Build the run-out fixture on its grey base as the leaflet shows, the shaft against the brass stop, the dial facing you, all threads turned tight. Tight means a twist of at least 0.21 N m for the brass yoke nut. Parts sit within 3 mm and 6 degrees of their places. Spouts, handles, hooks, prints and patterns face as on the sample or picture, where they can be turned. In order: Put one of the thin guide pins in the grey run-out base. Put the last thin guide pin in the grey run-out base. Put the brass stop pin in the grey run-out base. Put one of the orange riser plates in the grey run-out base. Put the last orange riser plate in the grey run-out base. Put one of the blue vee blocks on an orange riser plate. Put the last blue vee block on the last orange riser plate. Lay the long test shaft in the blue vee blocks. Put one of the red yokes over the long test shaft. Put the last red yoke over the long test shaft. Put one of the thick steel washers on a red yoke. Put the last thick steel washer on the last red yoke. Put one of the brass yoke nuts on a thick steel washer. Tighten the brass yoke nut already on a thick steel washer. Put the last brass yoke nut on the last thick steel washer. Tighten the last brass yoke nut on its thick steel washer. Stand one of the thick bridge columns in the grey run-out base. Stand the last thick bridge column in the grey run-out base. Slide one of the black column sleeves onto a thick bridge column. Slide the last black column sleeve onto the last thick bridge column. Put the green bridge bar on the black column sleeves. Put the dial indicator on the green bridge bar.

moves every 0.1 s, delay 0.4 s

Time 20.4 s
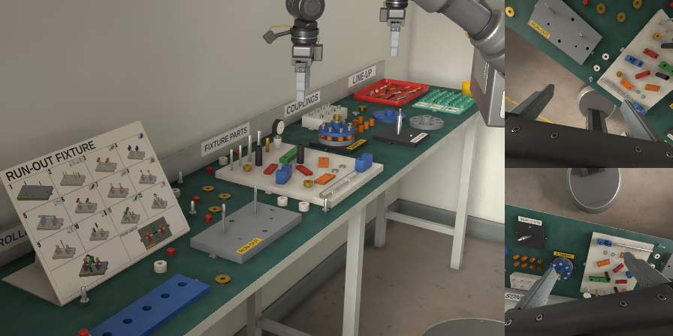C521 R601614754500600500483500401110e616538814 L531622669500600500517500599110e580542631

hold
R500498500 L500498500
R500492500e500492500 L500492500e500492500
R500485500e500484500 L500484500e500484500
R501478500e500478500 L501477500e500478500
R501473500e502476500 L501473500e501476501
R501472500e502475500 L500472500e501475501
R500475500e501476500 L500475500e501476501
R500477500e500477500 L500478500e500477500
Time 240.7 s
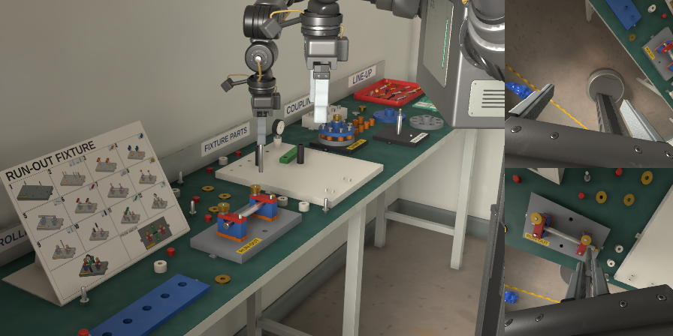C521 R505651656500600500497500600011e522557705 L527591534500600500503500600110e564512486

R501544488499505500500
R501534496499504500500
R500522500500503501500
R500510501500502501500
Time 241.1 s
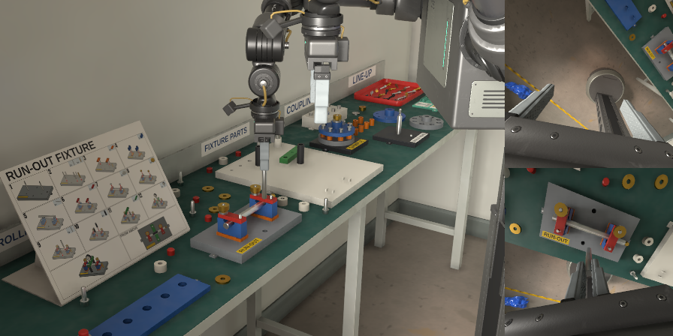C521 R507664638500600500505500600011e518568689 L527591534500600500503500600110e564512486

hold
hold
hold
hold
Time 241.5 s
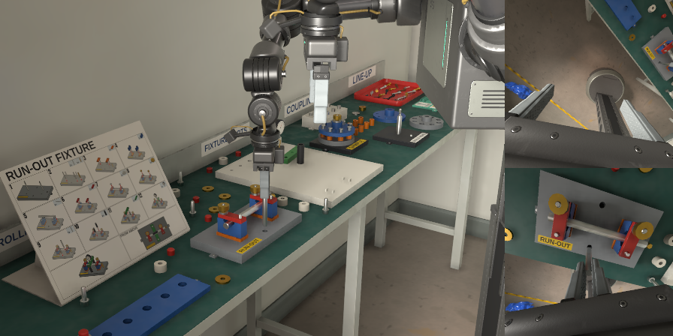C521 R507676636500600500510500600011e519576687 L527591535500600500503500600110e564512486

R500500501
R500502501
R500503500
R501505500
R501505500
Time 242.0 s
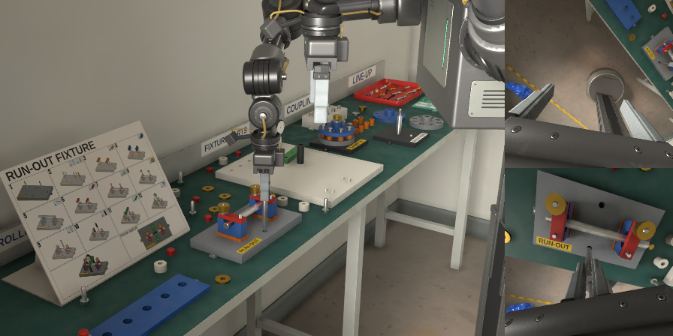C521 R507677636500600500510500599011e519576688 L527591534500600500503500600110e564512486

R500506500
R500506500
R500506500
R500507500
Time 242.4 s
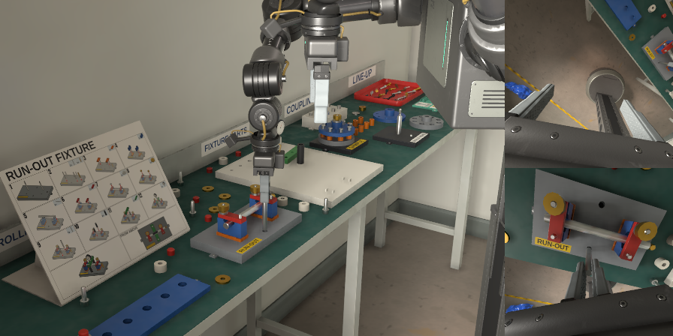C521 R507679637500600500510500599011e519578687 L527591534500600500503500600110e564512486

R500508500
R500509500
R500510500
R500510500
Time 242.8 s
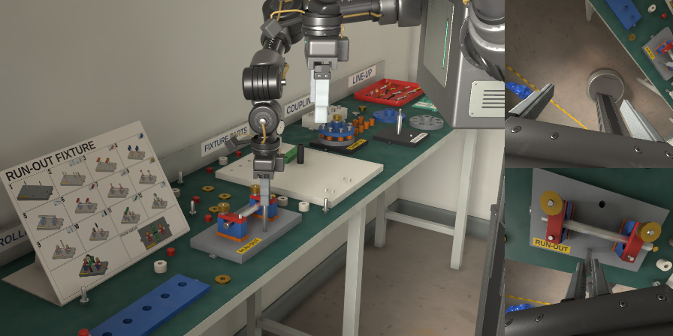C521 R507680636500600500510500599011e519579687 L527591534500600500503500600110e564512486

R500510500
R500509500
hold
R500506501500500500500
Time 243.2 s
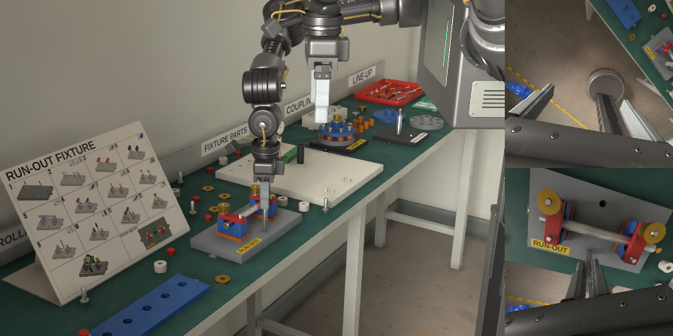C521 R507682636500600500510500599011e519581686 L527591534500600500503500600110e564512486

R500504501
R500502501
R500500501
hold
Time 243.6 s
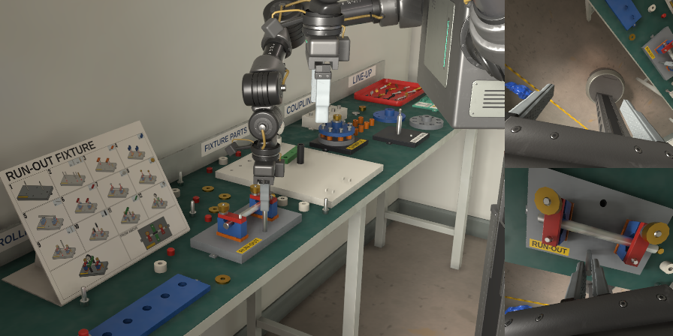C521 R507683636500600500510500599011e519581686 L527591534500600500503500600110e564512486

hold
R500499500500500500513
hold
hold
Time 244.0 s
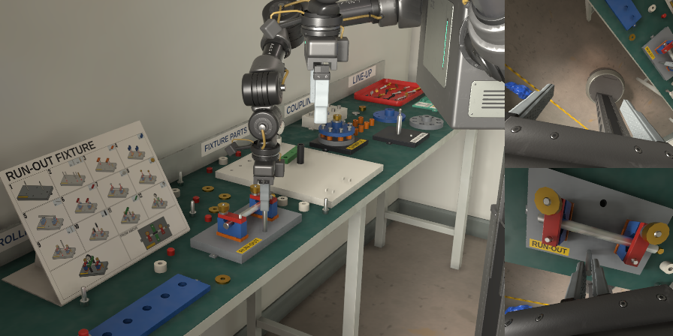C521 R507683636500600500510500599011e519581687 L527591534500600500503500600110e564512486

hold
hold
R500497500
R500491501
R500479502
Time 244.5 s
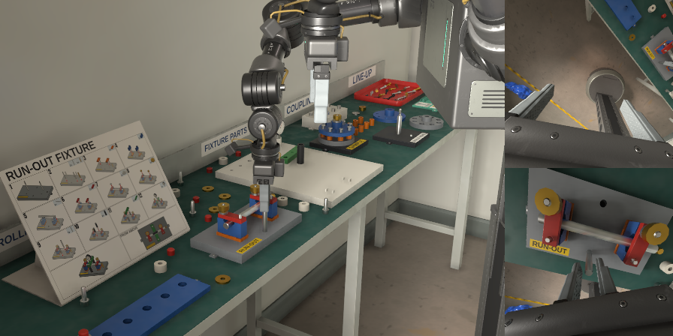C521 R507683636500600500510500599024e519581687 L527591534500600500503500600110e564512486

R500466503500500500512
R500459512
R500458526500498500500
R500466540500496500500
R499477549500495500500
